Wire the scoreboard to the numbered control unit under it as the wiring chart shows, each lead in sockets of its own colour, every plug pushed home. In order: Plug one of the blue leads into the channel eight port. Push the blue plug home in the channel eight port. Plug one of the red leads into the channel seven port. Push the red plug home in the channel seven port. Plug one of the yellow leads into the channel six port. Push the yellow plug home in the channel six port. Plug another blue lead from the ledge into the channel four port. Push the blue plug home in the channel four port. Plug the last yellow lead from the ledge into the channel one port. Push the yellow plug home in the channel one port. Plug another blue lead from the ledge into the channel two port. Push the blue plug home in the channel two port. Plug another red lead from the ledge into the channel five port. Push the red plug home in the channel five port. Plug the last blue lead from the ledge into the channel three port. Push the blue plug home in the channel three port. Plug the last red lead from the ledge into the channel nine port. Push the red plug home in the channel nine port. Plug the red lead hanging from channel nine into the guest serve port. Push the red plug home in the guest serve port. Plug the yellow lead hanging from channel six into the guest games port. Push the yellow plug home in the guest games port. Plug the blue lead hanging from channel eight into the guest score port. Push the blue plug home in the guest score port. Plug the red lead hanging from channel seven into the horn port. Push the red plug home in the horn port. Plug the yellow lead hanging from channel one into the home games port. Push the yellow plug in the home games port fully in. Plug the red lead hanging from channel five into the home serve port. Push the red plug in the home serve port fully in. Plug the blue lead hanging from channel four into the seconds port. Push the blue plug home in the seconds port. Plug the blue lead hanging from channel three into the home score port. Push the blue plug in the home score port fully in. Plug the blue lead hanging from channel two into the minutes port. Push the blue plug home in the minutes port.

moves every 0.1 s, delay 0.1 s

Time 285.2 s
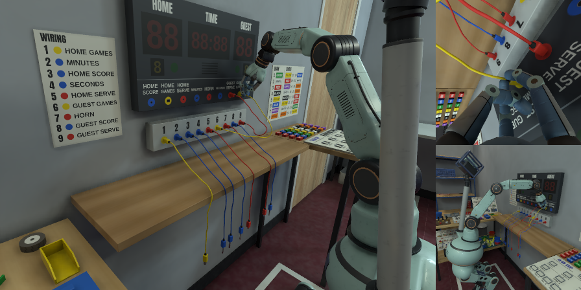C519 R533537543464588532435452560017t500528601i510494645m492494643e584493442

Rm497515505
R494502505t500499498m495516506
Ri506504501m492512505
Ri506504500m496508500
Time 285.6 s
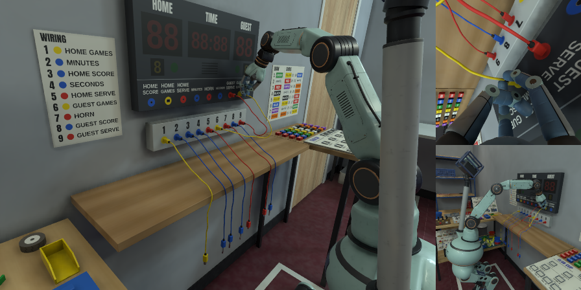C519 R532537543464588532435452560018t500528599i509493644m490493644e583494442

Rt500500501m497509500
Ri505507500m498511500
Rt500501502i503510501m497510500
Rt500501502i502514501m494506499
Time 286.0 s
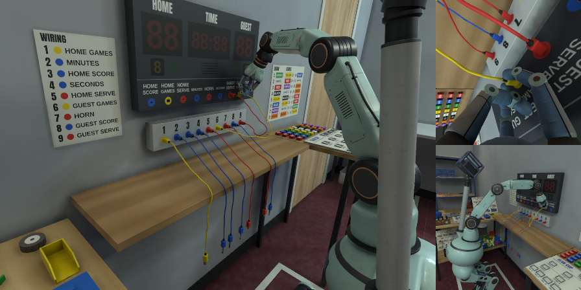C519 R531537544464588532435452560022t500527600i513491640m487502643e583494443

Ri504515503m490502501
Rt500500498i508514504m485501502
Ri514509505m489500503
Rt500499498i510504503m497503502
